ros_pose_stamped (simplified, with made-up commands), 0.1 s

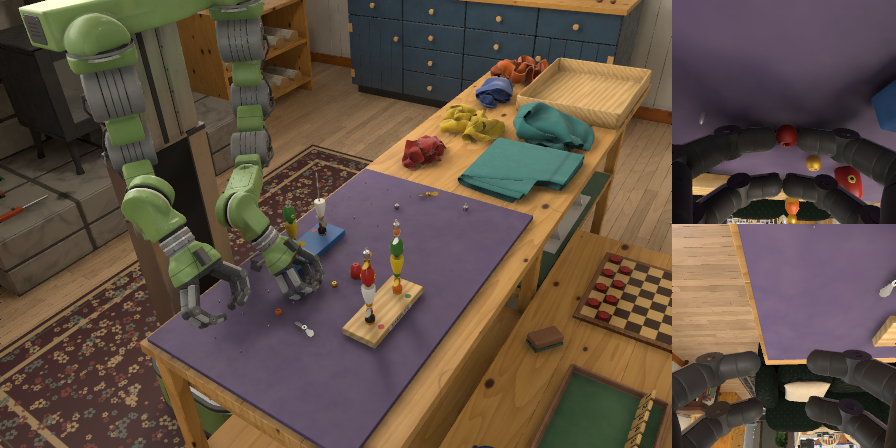R 532 -371 964, 62 0 -78, 0 100 0, 30, tips 18 -23 131, 18 23 131, -18 23 131, -18 -23 131. L 511 -110 824, 59 21 -78, -34 94 0, 12, tips 18 15 130, 18 -13 130, -18 -8 131, -18 7 131. Base. Camera 1180 -847 1679, -52 64 -57, 81 59 -7
right_pose: {position: {x: 0.5323, y: -0.3712, z: 0.9639}, orientation: {x: -0.001, y: 0.944, z: -0.002, w: 0.330}}
right_gripper: {position: 0.0298}
right_thumb: {thumb_x: 0.0184, thumb_y: -0.0227, thumb_z: 0.1309}
right_index: {index_x: 0.0184, index_y: 0.0230, index_z: 0.1309}
right_middle: {middle_x: -0.0184, middle_y: 0.0227, middle_z: 0.1308}
right_ring: {ring_x: -0.0184, ring_y: -0.0232, ring_z: 0.1309}
left_pose: {position: {x: 0.5106, y: -0.1100, z: 0.8237}, orientation: {x: -0.163, y: 0.928, z: 0.057, w: 0.330}}
left_gripper: {position: 0.0117}
left_thumb: {thumb_x: 0.0185, thumb_y: 0.0150, thumb_z: 0.1296}
left_index: {index_x: 0.0184, index_y: -0.0127, index_z: 0.1298}
left_middle: {middle_x: -0.0184, middle_y: -0.0083, middle_z: 0.1307}
left_ring: {ring_x: -0.0184, ring_y: 0.0070, ring_z: 0.1307}
base: {forward: 0.0000, left: 0.0000, turn_left: 0.000}

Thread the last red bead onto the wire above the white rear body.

right_pose: {position: {x: 0.5323, y: -0.3713, z: 0.9641}, orientation: {x: -0.001, y: 0.944, z: -0.002, w: 0.330}}
right_gripper: {position: 0.0297}
right_index: {index_x: 0.0184, index_y: 0.0229, index_z: 0.1310}
right_middle: {middle_x: -0.0184, middle_y: 0.0228, middle_z: 0.1307}
right_ring: {ring_x: -0.0184, ring_y: -0.0232, ring_z: 0.1311}
left_pose: {position: {x: 0.5101, y: -0.1094, z: 0.8226}, orientation: {x: -0.162, y: 0.928, z: 0.058, w: 0.330}}
left_gripper: {position: 0.0099}
left_thumb: {thumb_x: 0.0185, thumb_y: 0.0140, thumb_z: 0.1296}
left_index: {index_x: 0.0184, index_y: -0.0117, index_z: 0.1298}
left_middle: {middle_x: -0.0184, middle_y: -0.0074, middle_z: 0.1297}
left_ring: {ring_x: -0.0184, ring_y: 0.0060, ring_z: 0.1297}
base: {forward: 0.0001, left: -0.0001, turn_left: 0.000}
